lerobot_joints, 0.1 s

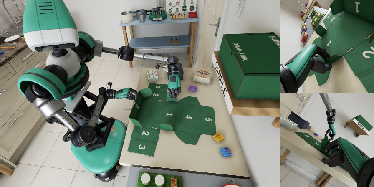R joints 48 20 -96 116 -44 -88 89, 407 85 26, 66 13 -74, 73 12 67, 20, tips 15 29 125, 24 64 126, 7 64 126, -10 40 66, -22 39 59. L joints 76 19 -51 48 86 -76 -79, 663 105 56, 18 0 -98, 4 100 1, 12, tips 15 -31 124, 24 -60 125, 6 -57 125, -10 -40 66, -22 -39 60. Torso joints 191. Base. Camera 681 -636 784, -23 69 -69, 97 20 -11
{"right_j1.pos": 48.4, "right_j2.pos": 20.2, "right_j3.pos": -96.0, "right_j4.pos": 116.4, "right_j5.pos": -43.8, "right_j6.pos": -88.2, "right_j7.pos": 88.7, "right_grip.pos": 21, "right_thumb_x.pos": 15.3, "right_thumb_y.pos": 29.1, "right_thumb_z.pos": 124.9, "right_index_x.pos": 23.7, "right_index_y.pos": 64.3, "right_index_z.pos": 125.5, "right_middle_x.pos": 6.6, "right_middle_y.pos": 64.0, "right_middle_z.pos": 125.6, "right_ring_x.pos": -9.9, "right_ring_y.pos": 40.4, "right_ring_z.pos": 65.9, "right_little_x.pos": -21.6, "right_little_y.pos": 38.9, "right_little_z.pos": 59.3, "left_j1.pos": 76.3, "left_j2.pos": 19.0, "left_j3.pos": -51.0, "left_j4.pos": 48.1, "left_j5.pos": 85.5, "left_j6.pos": -76.1, "left_j7.pos": -79.3, "left_grip.pos": 13, "left_thumb_x.pos": 15.4, "left_thumb_y.pos": -30.9, "left_thumb_z.pos": 124.1, "left_index_x.pos": 24.1, "left_index_y.pos": -59.9, "left_index_z.pos": 125.2, "left_middle_x.pos": 6.2, "left_middle_y.pos": -56.9, "left_middle_z.pos": 125.3, "left_ring_x.pos": -9.8, "left_ring_y.pos": -40.5, "left_ring_z.pos": 65.6, "left_little_x.pos": -21.5, "left_little_y.pos": -38.6, "left_little_z.pos": 59.8, "t1.pos": 191.0, "forward.pos": 0.0, "left.pos": 0.0, "turn_left.pos": 0.0}

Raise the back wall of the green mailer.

{"right_j1.pos": 48.4, "right_j2.pos": 20.2, "right_j3.pos": -96.0, "right_j4.pos": 116.4, "right_j5.pos": -43.7, "right_j6.pos": -88.2, "right_j7.pos": 88.7, "right_grip.pos": 21, "right_thumb_x.pos": 15.1, "right_thumb_y.pos": 29.1, "right_thumb_z.pos": 124.9, "right_index_x.pos": 23.7, "right_index_y.pos": 64.1, "right_index_z.pos": 125.6, "right_middle_x.pos": 6.6, "right_middle_y.pos": 64.1, "right_middle_z.pos": 125.7, "right_ring_x.pos": -9.9, "right_ring_y.pos": 40.5, "right_ring_z.pos": 65.9, "right_little_x.pos": -21.4, "right_little_y.pos": 39.4, "right_little_z.pos": 59.1, "left_j1.pos": 76.4, "left_j2.pos": 19.0, "left_j3.pos": -51.0, "left_j4.pos": 48.1, "left_j5.pos": 85.5, "left_j6.pos": -76.1, "left_j7.pos": -79.3, "left_grip.pos": 5, "left_thumb_x.pos": 15.4, "left_thumb_y.pos": -35.0, "left_thumb_z.pos": 124.1, "left_index_x.pos": 24.1, "left_index_y.pos": -55.9, "left_index_z.pos": 125.2, "left_middle_x.pos": 6.2, "left_middle_y.pos": -51.9, "left_middle_z.pos": 125.3, "left_ring_x.pos": -9.8, "left_ring_y.pos": -40.5, "left_ring_z.pos": 65.6, "left_little_x.pos": -21.3, "left_little_y.pos": -38.6, "left_little_z.pos": 59.9, "t1.pos": 191.0, "forward.pos": 0.0, "left.pos": 0.0, "turn_left.pos": 0.0}
